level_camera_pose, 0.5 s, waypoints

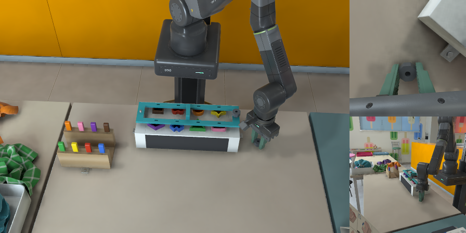R 288 1110 885, 0 100 0, -61 0 79, 26. Base. Camera 1125, 0 74 67, 100 0 0
R572778471500600500439500579026 B500500500

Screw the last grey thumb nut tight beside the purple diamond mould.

R566748472501600500437500578021
